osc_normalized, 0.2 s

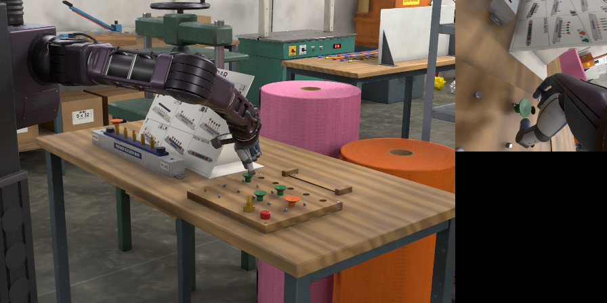R 394 -437 45, 18 -22 -96, 79 62 1, 25, tips 14 13 91, 13 65 91, 5 37 62, -8 34 55, -18 33 50. Base. Camera -1039 -1154 550, 85 46 -27, 48 -88 0

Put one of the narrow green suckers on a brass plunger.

[0.001, -0.005, -0.005, 0.000, 0.000, 0.000, 0.38, 0.000, 0.000, 0.000, 0.000, 0.000, 0.000, 0.000, 0.000, 0.000, 0.000, 0.000, 0.000, 0.000, 0.000, 0.000, 0.000, 0.000, 0.000]
